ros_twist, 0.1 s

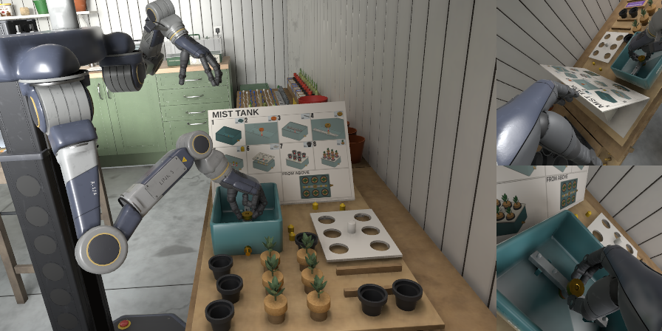R 434 -89 67, 0 1 -100, 97 23 1, 22, tips 14 28 124, 24 65 125, 6 65 125, -10 42 56, -22 41 51. L 300 226 361, 0 0 -100, -92 40 0, 96, tips 15 12 123, 21 -106 124, 4 -106 125, -13 -107 122, -28 -104 102. Base. Camera 477 -1002 560, -3 93 -37, 100 1 -6

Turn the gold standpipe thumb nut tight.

right_twist: {linear: {x: 0.002, y: 0.000, z: -0.004}, angular: {x: 0.00, y: -0.04, z: -2.01}}
right_gripper: {position: 0.007}
right_thumb: {thumb_x: 0.000, thumb_y: 0.000, thumb_z: 0.000}
right_index: {index_x: 0.000, index_y: 0.000, index_z: 0.000}
right_middle: {middle_x: 0.000, middle_y: 0.000, middle_z: 0.000}
right_ring: {ring_x: 0.000, ring_y: 0.000, ring_z: 0.000}
right_little: {little_x: 0.000, little_y: 0.000, little_z: 0.000}
left_twist: {linear: {x: 0.000, y: 0.000, z: 0.000}, angular: {x: 0.00, y: 0.00, z: 0.00}}
left_gripper: {position: 0.096}
left_thumb: {thumb_x: 0.000, thumb_y: 0.000, thumb_z: 0.000}
left_index: {index_x: 0.000, index_y: 0.000, index_z: 0.000}
left_middle: {middle_x: 0.000, middle_y: 0.000, middle_z: 0.000}
left_ring: {ring_x: 0.000, ring_y: 0.000, ring_z: 0.000}
left_little: {little_x: 0.000, little_y: 0.000, little_z: 0.000}
cmd_vel: {linear: {x: 0.000, y: 0.000}, angular: {z: 0.00}}
